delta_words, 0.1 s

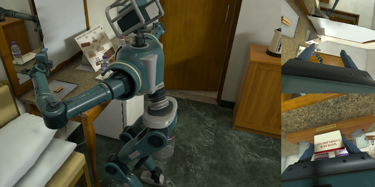R -75 726 1954, -57 79 22, -35 1 -94, 89. L -502 485 1145, -16 8 98, 2 -100 8, 85. Base. Camera 1580, 0 53 85, 100 0 0

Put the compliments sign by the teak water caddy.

R left 3 down 2 away 2 close 10 B500500500
